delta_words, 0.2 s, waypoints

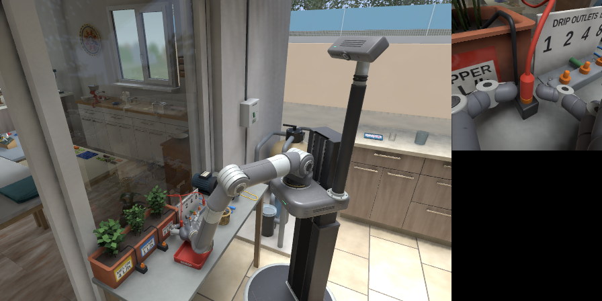R -259 969 1151, -51 28 81, 85 4 52, 24, tips 0 -25 157, 30 110 168, 0 22 160, -30 111 168. Base. Camera 1018, 0 41 91, 100 1 0

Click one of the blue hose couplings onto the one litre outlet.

R right 0 open 1t500500501i500513490m500500500r500512491 B500500500
